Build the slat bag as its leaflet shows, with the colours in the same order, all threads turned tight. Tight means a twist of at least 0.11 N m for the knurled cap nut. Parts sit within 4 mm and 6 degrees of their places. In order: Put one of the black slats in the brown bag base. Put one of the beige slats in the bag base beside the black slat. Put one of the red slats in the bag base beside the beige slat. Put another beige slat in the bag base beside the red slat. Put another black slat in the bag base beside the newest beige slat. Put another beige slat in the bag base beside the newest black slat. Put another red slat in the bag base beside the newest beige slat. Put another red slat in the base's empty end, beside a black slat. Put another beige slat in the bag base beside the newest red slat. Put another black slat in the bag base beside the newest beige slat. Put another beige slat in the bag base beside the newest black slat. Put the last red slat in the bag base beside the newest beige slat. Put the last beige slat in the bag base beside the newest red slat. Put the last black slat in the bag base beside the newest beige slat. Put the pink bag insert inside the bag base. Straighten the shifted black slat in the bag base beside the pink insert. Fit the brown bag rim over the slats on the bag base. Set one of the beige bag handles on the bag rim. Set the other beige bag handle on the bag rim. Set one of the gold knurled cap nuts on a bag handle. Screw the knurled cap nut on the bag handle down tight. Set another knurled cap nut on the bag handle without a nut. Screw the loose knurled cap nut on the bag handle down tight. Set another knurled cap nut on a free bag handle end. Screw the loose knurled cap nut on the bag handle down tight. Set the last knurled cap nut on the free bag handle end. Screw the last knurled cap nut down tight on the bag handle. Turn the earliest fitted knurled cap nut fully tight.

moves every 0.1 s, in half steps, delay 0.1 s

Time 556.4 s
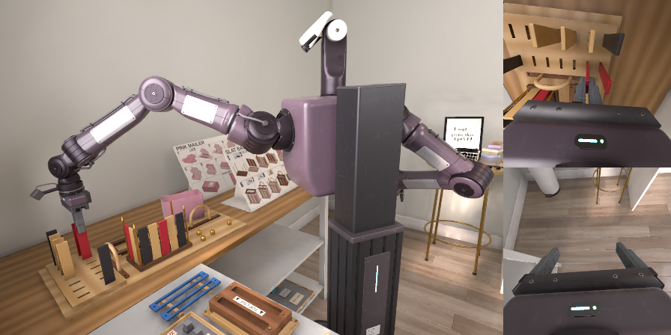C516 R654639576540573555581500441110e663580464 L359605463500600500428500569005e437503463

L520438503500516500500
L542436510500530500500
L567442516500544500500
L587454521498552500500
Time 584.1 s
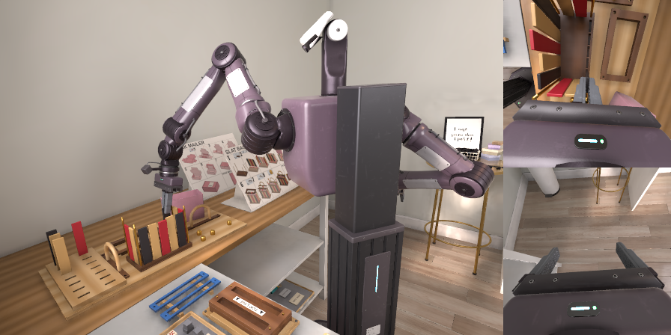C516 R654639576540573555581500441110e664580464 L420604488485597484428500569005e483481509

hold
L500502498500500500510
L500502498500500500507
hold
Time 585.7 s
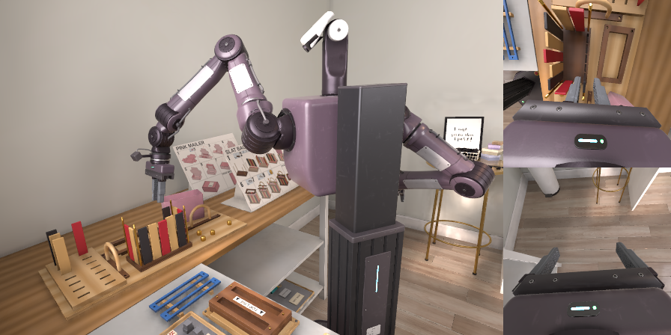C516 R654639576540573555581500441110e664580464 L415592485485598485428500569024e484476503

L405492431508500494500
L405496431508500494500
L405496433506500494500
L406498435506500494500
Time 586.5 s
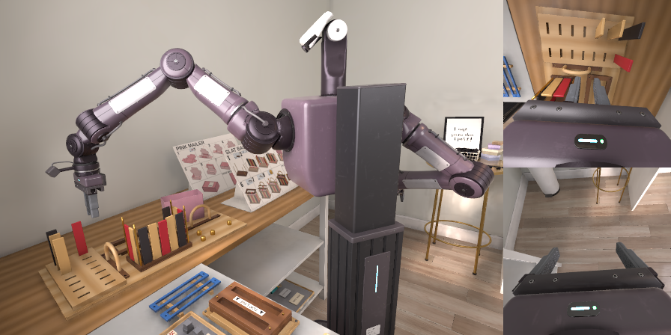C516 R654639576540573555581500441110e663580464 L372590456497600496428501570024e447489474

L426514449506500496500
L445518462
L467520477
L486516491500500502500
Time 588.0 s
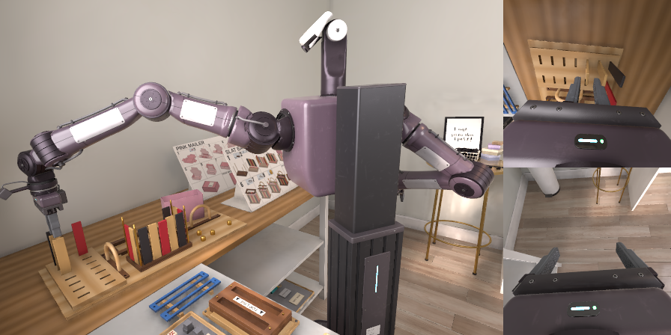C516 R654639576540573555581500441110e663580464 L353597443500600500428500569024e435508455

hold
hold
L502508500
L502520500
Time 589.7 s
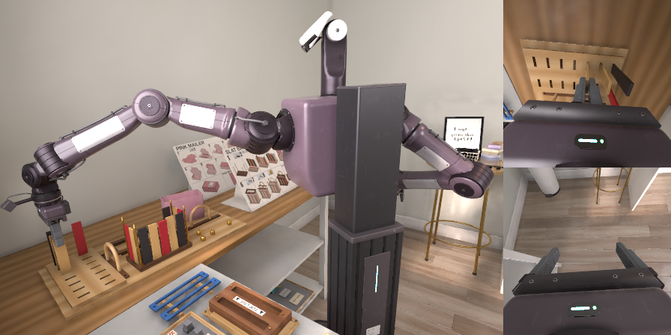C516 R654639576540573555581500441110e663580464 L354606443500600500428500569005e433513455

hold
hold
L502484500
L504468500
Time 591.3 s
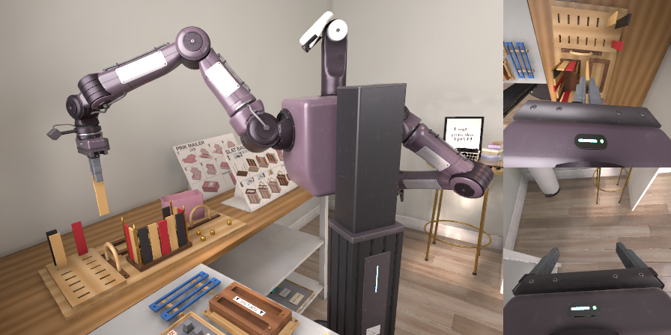C516 R654639576540573555581500441110e664580464 L385564463499600500428500569005e464473475

L600540562
L590560555
L572584543
L555600532
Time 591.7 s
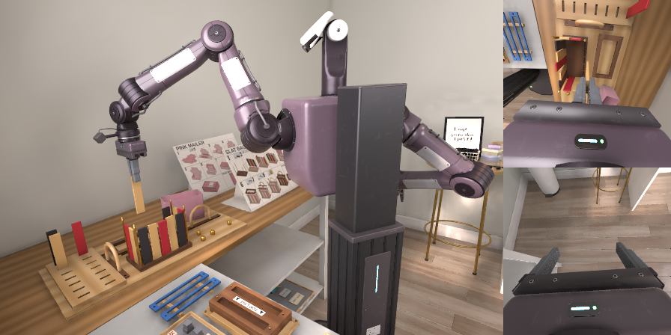C516 R654639576540573555581500441110e664580464 L406572477500600500428500569005e479469487

L535598519
L516586509
L506564502502498500500
L504540500
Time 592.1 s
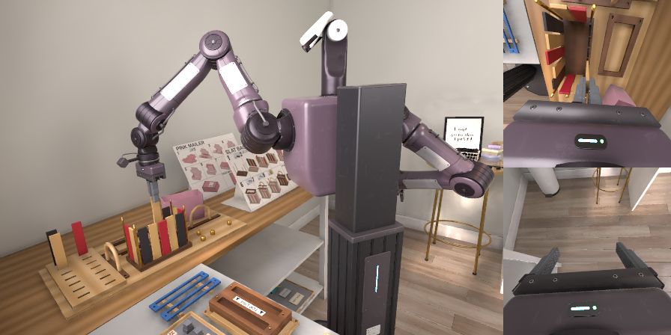C516 R654639576540573555581500441110e664580464 L414593482500600500428500569005e474475495

L502520498
L502508498
hold
hold
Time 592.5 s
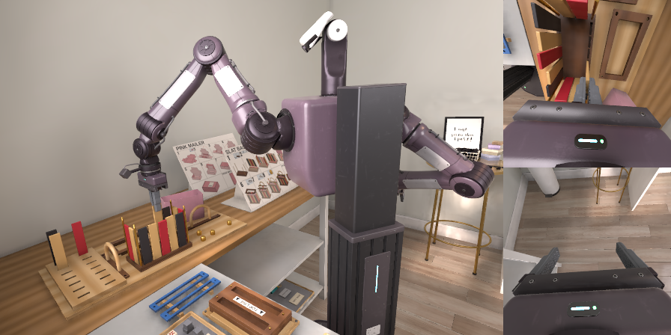C516 R654639576540573555581500441110e664580464 L415599482500600500427500569005e471478496

hold
hold
hold
L500500498
L498500498
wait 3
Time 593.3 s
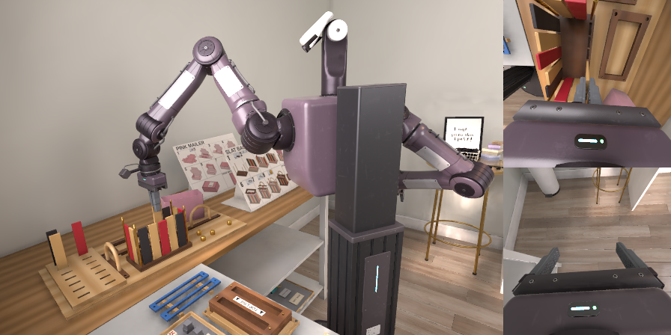C516 R654639576540573555581500441110e664580464 L414599482500600500428500569005e470478496

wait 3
L504504500
L506508502500502500500
L504510500e494502498
L502512498
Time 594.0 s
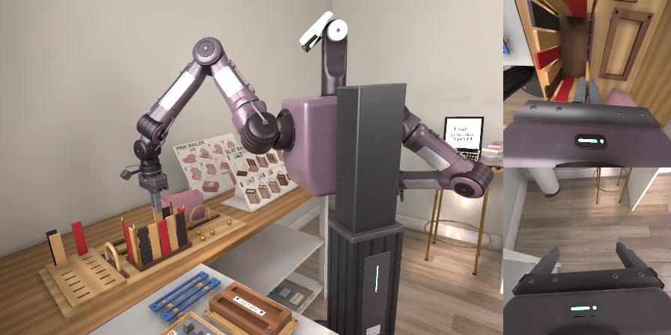C516 R654639576540573555581500441110e664580464 L415601483500600500428500569005e470478496

L500512498
L500512500
L502514500
L502512498
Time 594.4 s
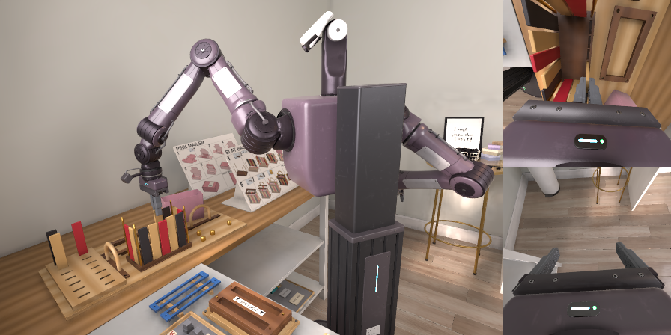C516 R654639576540573555581500441110e664580464 L415604483500600500428500569005e468479496

L502506498
hold
hold
L502502498500500500510
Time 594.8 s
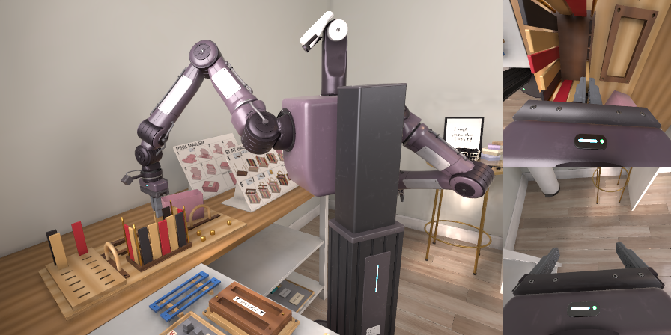C516 R654639576540573555581500441110e664580464 L415605483500600500428500569005e467480496

L502502498500500500507
hold
hold
hold
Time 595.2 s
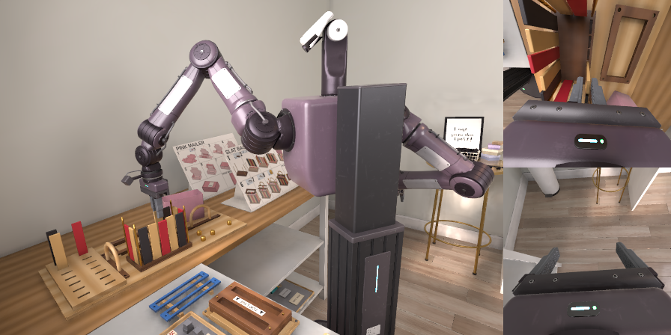C516 R654639576540573555581500441110e664580464 L415605483500600500428500569015e467480496

hold
L500488498
L500472498
L500458498500500500512
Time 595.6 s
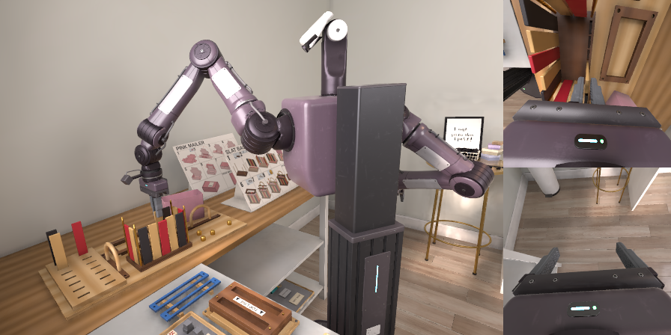C516 R654639576540573555581500441110e664580464 L415604483500600500428500569012e468480496

L498450498
L482456495
L458470490
L427482483
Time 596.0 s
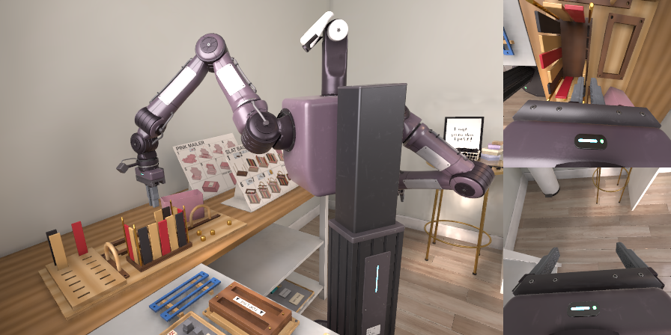C516 R654639576540573555581500441110e664580464 L412594482500600500428500569018e472476494

L401490476
L385494472
L379496470
L377498471
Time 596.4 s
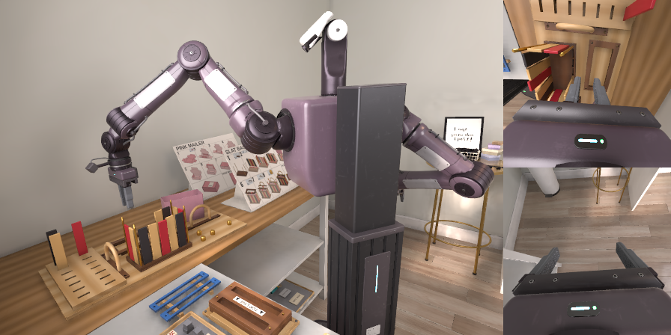C516 R654639576540573555581500441110e664580464 L389592477501600500428500569024e460481488

L377500473
L385504474
L395508478
L415512481
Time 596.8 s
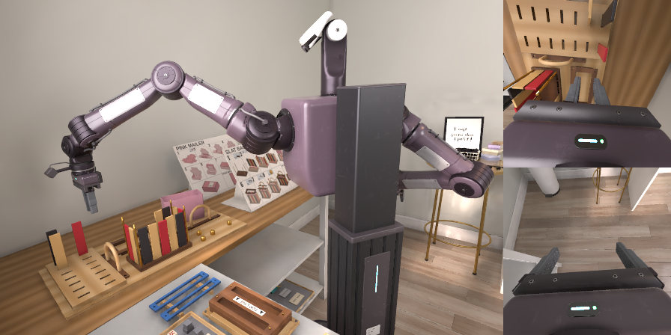C516 R654639576540573555581500441110e663580464 L363593471501600500428501569024e443495475

L444514488
L470514493
L490510498
L500504500
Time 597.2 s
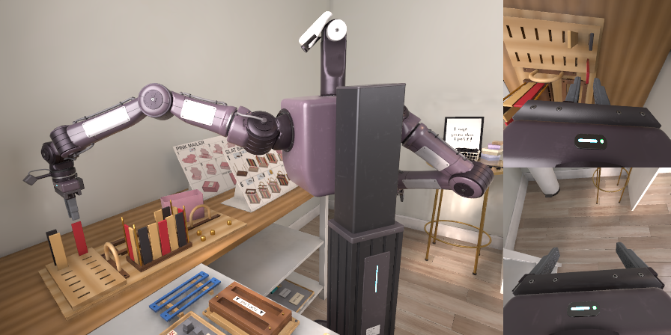C516 R654639576540573555581500441110e663580464 L352597469501600500428500569024e434509466

hold
hold
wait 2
L504498500
hold
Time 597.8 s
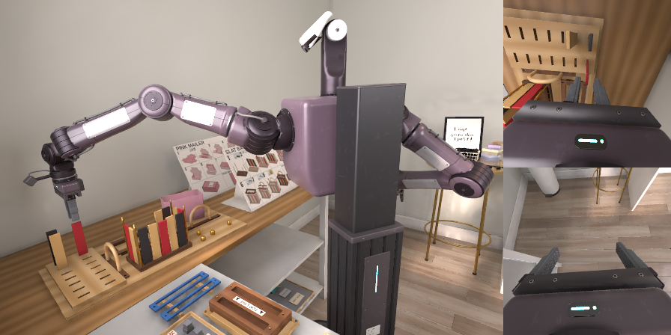C516 R654639576540573555581500441110e663580464 L352597469500600500428500569024e434510466

hold
hold
L506508500
L506518502
L504526500
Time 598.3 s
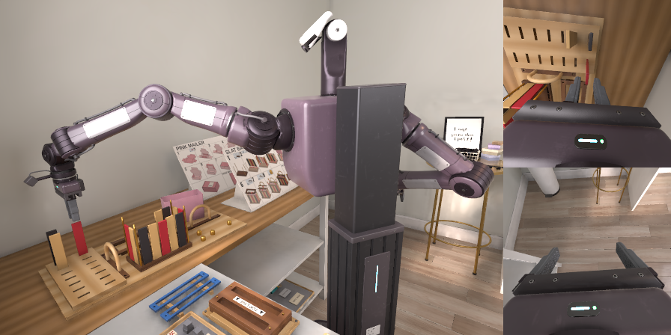C516 R654639576540573555581500441110e663580464 L352598469500600500428500569024e434510467

L502530498
L502526500
L502518500
hold
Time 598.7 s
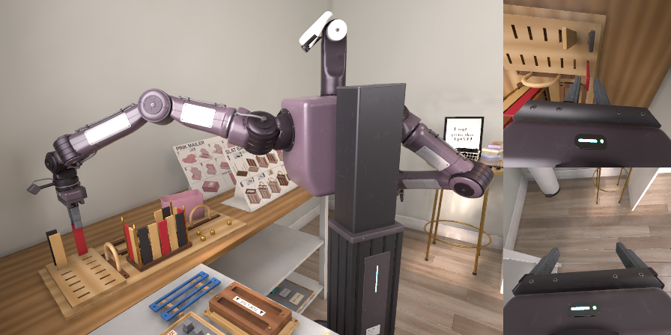C516 R654639576540573555581500441110e663580464 L352604469500600500428500570024e433513467

L504500498
L504496498500500500476
hold
hold
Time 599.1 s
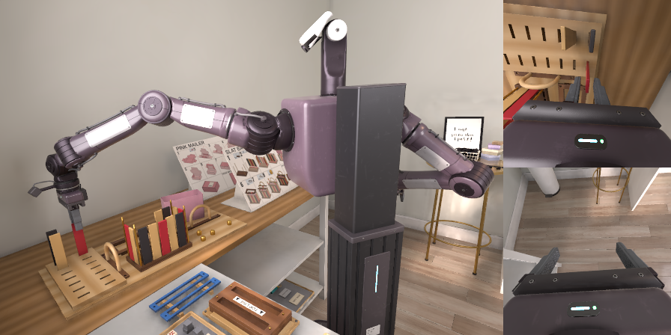C516 R654639576540573555581500441110e663580464 L352606469500600500428500569024e433514467

hold
hold
hold
hold
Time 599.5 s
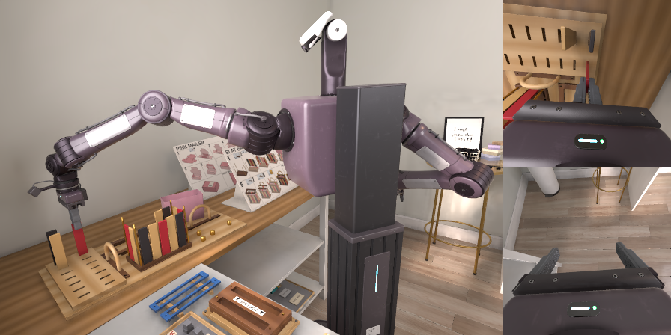C516 R654639576540573555581500441110e663580464 L352606469500600500428500570005e433514467

hold
hold
hold
hold
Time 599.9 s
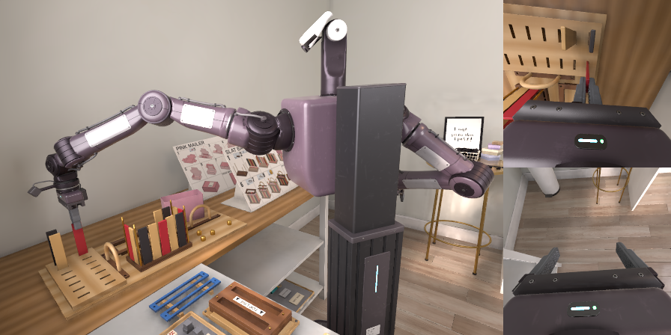C516 R654639576540573555581500441110e663580464 L352606469500600500428500569005e433514467

hold
hold
hold
L502486500
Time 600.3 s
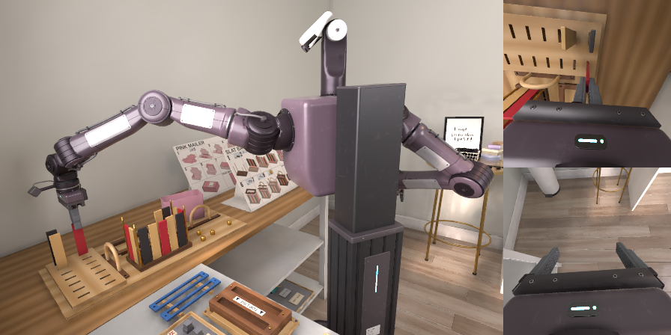C516 R654639576540573555581500441110e663580464 L352606469500600500428500569005e433514467

L504474500
L506464500
L512462500
L530470503
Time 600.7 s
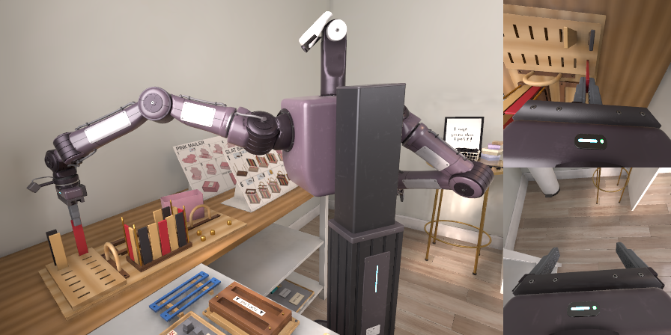C516 R654639576540573555581500441110e663580464 L353601469500600500428500569005e434511467

L554482506
L578488509
L598492510
L613496512
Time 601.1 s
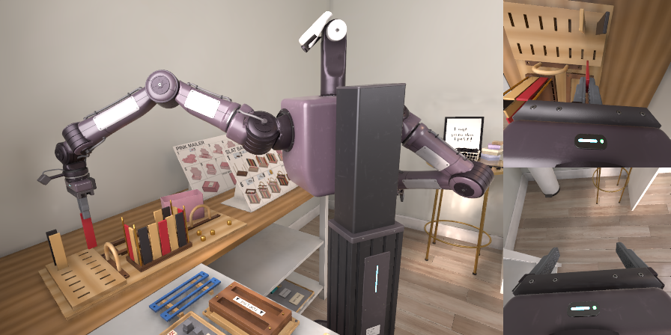C516 R654639576540573555581500441110e663580464 L363597471500600500428500569005e440499474

L617500512
L617500512
L615502512
L605504512500498498500e559464532
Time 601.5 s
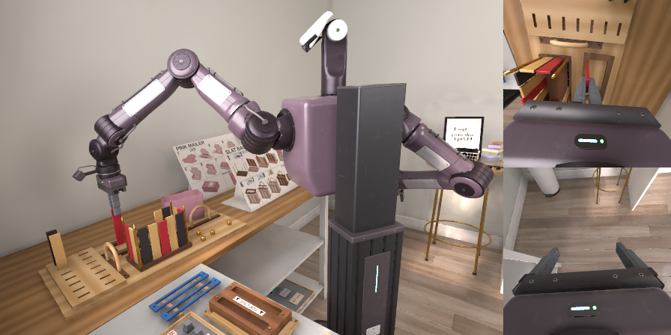C516 R654639576540573555581500441110e664580464 L387597474499600500428500569005e454485486

L590504509
L566504506
L542506504
L522508501
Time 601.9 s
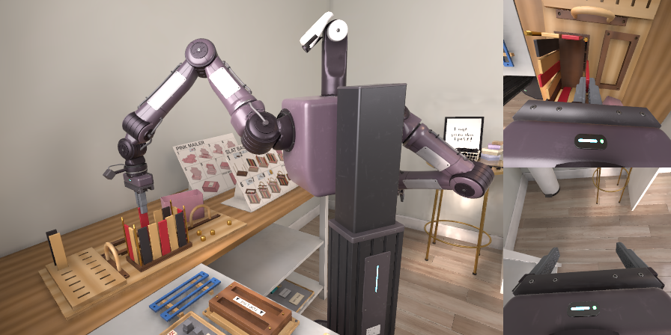C516 R654639576540573555581500441110e664580464 L407598476500600500427500569005e465479492

L508506500
hold
L500500498
hold
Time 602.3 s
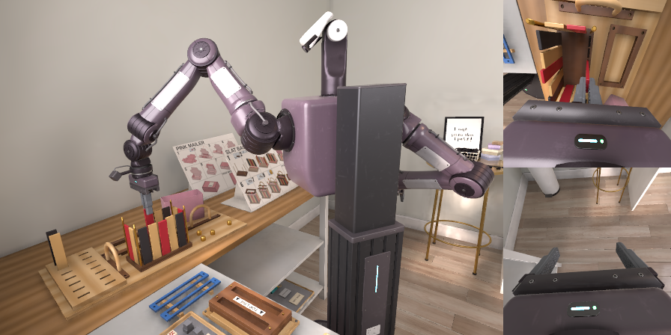C516 R654639576540573555581500441110e664580464 L409599477500600500427500569005e466479493

hold
hold
hold
hold
L500500498
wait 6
L502502500
L504508502
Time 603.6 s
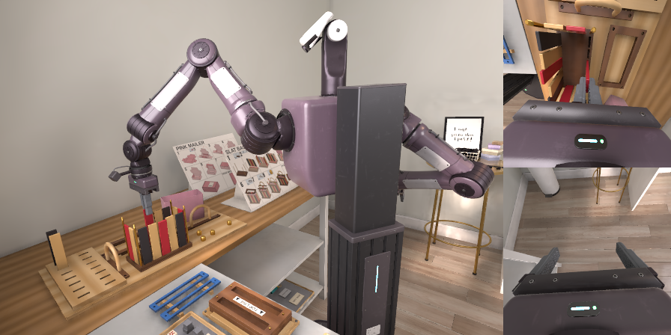C516 R654639576540573555581500441110e664580464 L409599477500600500427500569005e466479493

L502510502
L502510500
L502512498
L502512498
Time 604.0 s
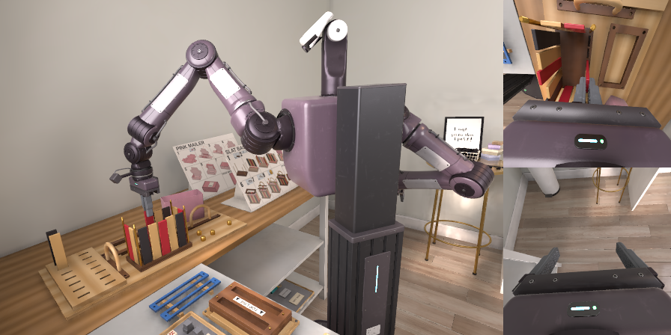C516 R654639576540573555581500441110e664580464 L409601477500600500427500569005e465480493

L500512498
L500510498
L502506498
hold
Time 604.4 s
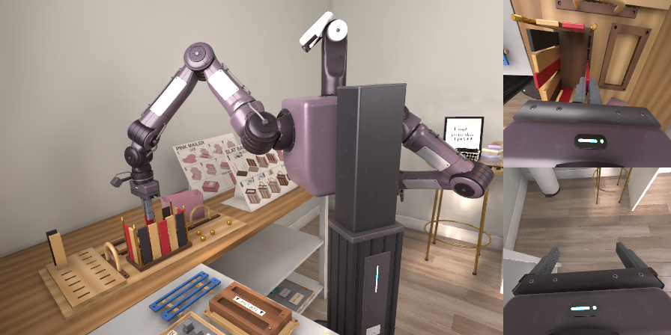C516 R654639576540573555581500441110e664580464 L409604477500600500427500569005e463482494

hold
hold
hold
hold
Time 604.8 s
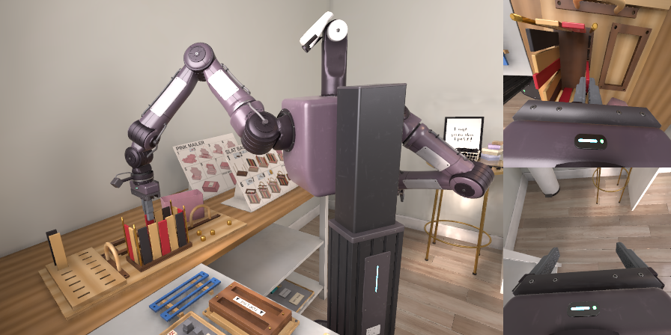C516 R654639576540573555581500441110e664580464 L409605477500600500427500569005e463482494

hold
hold
L502500498500500500510
L502500498500500500507
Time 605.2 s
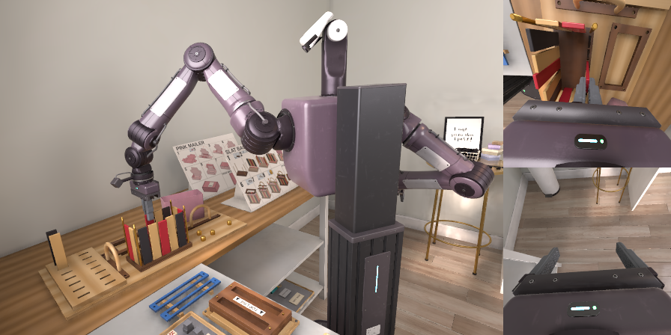C516 R654639576540573555581500441110e664580464 L409605477500600500427500569005e463482494

hold
hold
hold
hold
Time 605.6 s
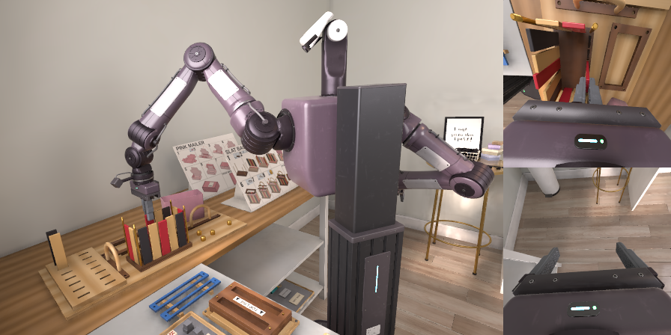C516 R654639576540573555581500441110e664580464 L409605477500600500427500569011e463482494

hold
L500488500
L500474500500500500512
L502458498
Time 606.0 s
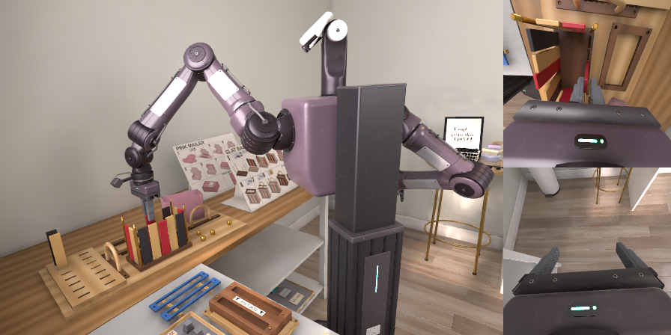C516 R654639576540573555581500441110e664580464 L409604477500600500427500569012e464482494

L502448498
L492452494
L477468487
L453484478498500502500
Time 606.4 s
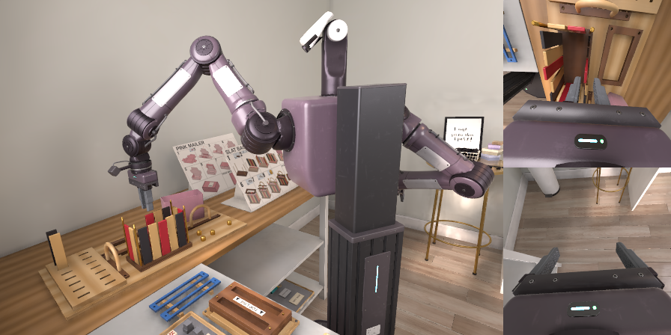C516 R654639576540573555581500441110e664580464 L409594477500600500427500569024e469477493

L427492467494502506500
L408496459492502508500
L394496452492500508500
L390498448492500508500
